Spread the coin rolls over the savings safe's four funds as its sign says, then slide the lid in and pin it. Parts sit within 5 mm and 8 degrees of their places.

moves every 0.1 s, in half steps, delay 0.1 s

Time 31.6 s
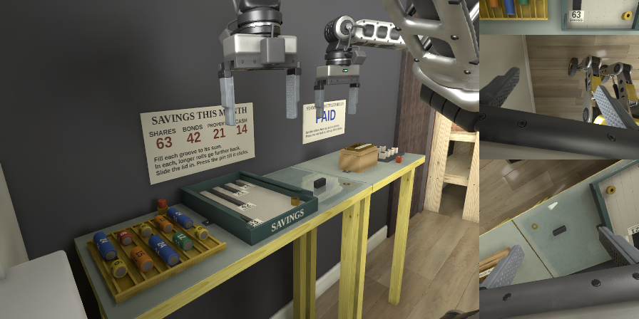C514 R567520436500600500410500456110e638475444 L509512363500600500590500543110e522468293

hold
B504500505
B513500518
B526501535
R497502502 L498502501 B538502551
R496502500 L497502499 B547502561
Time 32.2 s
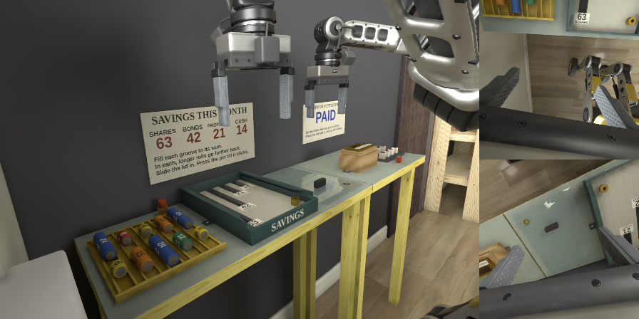C514 R554520439500600500415500448110e624475453 L504512360499600500586500551110e523468292

B550503566
B549503565
B544503559
B536502549
B525501534
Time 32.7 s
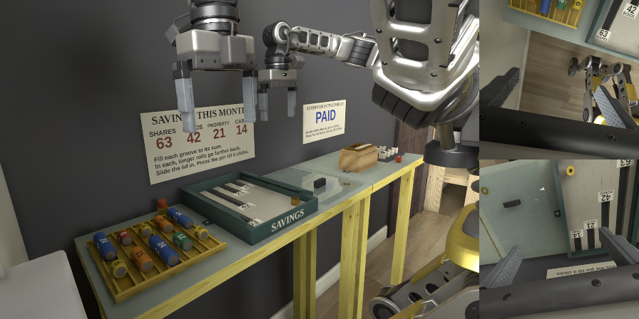C514 R520520440500600500430500429110e587475470 L490512352500600500571500570110e526468290

B511500516
R504498501 L502498501
hold
hold
L498502500
